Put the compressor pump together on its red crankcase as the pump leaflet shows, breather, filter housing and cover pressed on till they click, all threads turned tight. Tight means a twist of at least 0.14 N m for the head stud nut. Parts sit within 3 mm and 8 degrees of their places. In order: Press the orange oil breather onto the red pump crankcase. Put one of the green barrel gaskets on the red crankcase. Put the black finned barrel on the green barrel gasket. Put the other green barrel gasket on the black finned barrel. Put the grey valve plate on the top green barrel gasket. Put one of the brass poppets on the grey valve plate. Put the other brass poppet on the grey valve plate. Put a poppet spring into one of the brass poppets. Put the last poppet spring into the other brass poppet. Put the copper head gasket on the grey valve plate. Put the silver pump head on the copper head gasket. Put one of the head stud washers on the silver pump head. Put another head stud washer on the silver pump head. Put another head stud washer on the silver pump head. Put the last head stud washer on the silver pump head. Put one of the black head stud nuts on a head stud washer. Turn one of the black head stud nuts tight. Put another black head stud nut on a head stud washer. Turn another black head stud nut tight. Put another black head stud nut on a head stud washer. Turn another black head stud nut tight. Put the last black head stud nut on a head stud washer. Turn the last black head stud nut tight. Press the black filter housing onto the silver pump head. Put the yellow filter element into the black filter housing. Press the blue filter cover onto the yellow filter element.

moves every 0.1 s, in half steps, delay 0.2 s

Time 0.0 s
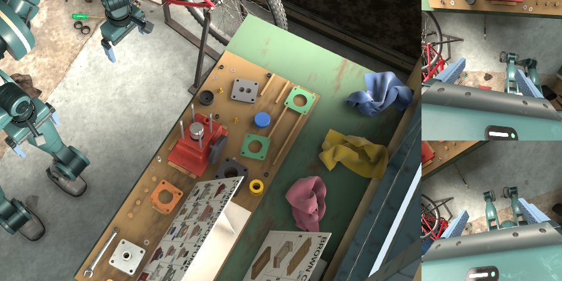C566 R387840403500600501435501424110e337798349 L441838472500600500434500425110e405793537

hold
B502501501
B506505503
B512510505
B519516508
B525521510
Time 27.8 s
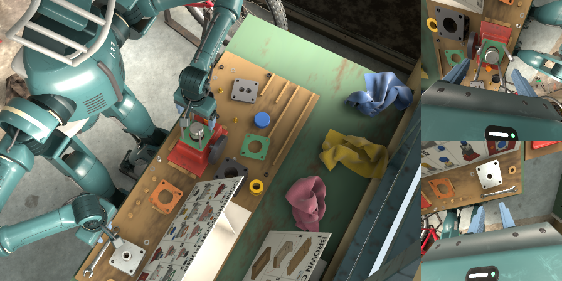C566 R428872348500600501449501414033e356827328 L490863430500600499414501552093e515802500

L552482439e494494450
L562522429502502501500e498510439
L565560424
L563592430501502498500
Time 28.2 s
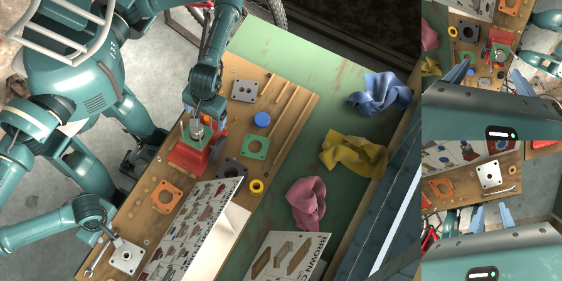C566 R428872348500600501449501414033e356827328 L498853419499600499414500552093e513801491

L556614440
L544626453e503566449
L530632465499502498500e502566461
L519620479e501562471
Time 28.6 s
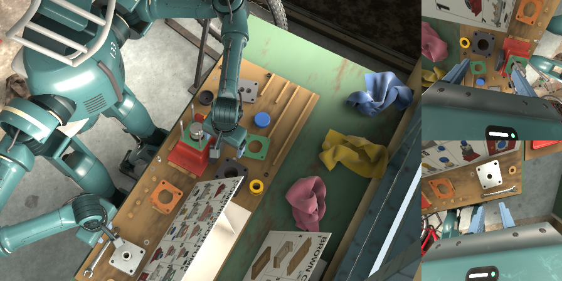C566 R428872347500600501449501414033e356827328 L511872405499600500415499553093e514813478

L509596490e500548485
L503562497
L500528500
L500508500
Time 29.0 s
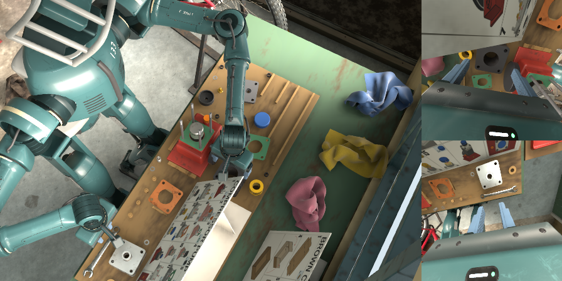C566 R428872347500600501449501414033e356827328 L514894401499600500415499553093e514823474

hold
hold
hold
L500524500
L500548500499498502500
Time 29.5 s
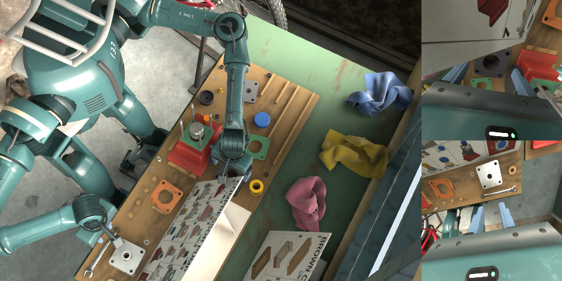C566 R428872347500600501449501414033e356827328 L514896401500600500415500553093e514824474

L500556500
L501546498500500500500
L500526500
L502510501
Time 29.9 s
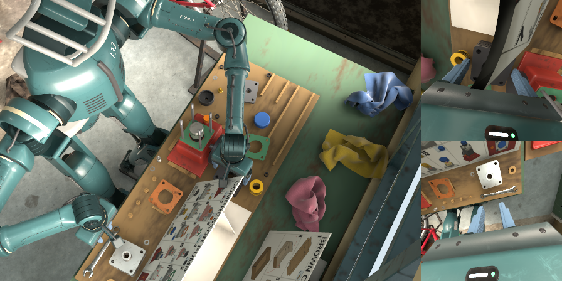C566 R428872347500600501449501414033e356827328 L514906401499600500415499553093e514830472

L502500501
L500500500500500500460
L500500500500500500460
L500500500500500500460
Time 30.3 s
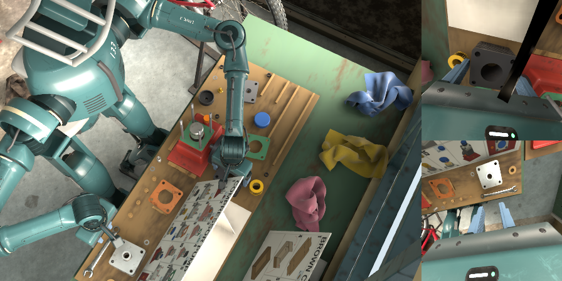C566 R428872347500600501449501414033e356827328 L514907401499600500415499553088e514830472

L500500500500500500490
L500500500500500500490
L500500500500500500490
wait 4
L500470500
L499436502e503458511
L500388500e504436516
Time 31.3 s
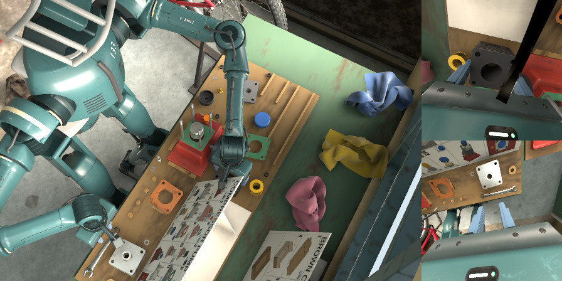C566 R428872347500600501449501414033e356827328 L514907401499600500415500553082e514830472

L497352503e502424521
L493340508498498499500e499420525
L491346516e496424528
L484352526e494428534
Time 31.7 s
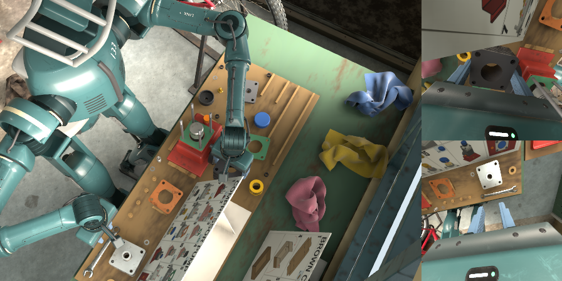C566 R428872347500600501449501414033e356827328 L514885402499600500415499553082e514816476

L476354537498498499500e492430539
L465364552e490432551
L453382565500498500500e490442560
L438412573e493456565
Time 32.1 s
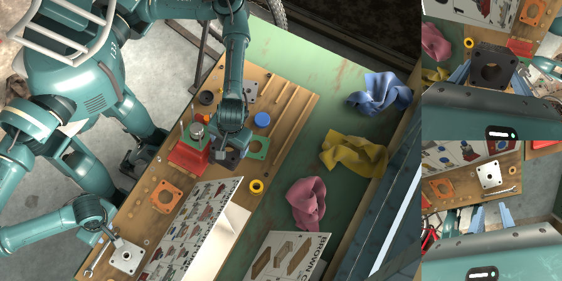C566 R428872347500600501449501414033e356827328 L510858408499600500414499552082e513803485

L425446573e493468563
L419482559e494480546
L421508539e497490524
L440524513
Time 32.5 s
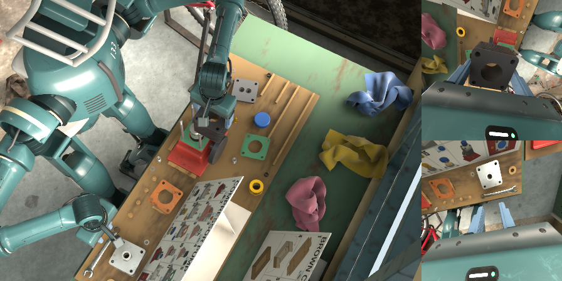C566 R428872347500600501449501414033e356827328 L497844423499600500414500551082e512796497

L461530497
L481518492
hold
hold
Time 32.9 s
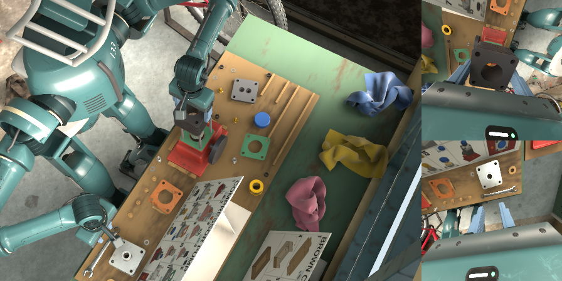C566 R428872347500600501449501414033e356827328 L486851425499600500414499551082e512797495

hold
L500492500
hold
L503494509
L511496524
L515502532
